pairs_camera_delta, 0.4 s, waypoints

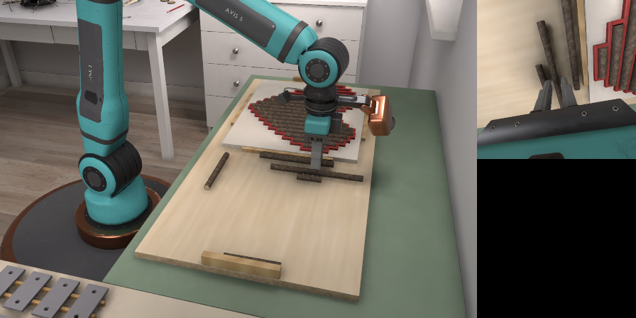R 172 3 1037, 2 85 52, 28 -51 81, 19. Camera 603, -2 -85 -52

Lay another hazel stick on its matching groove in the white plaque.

position x=+0 y=+17 z=+9
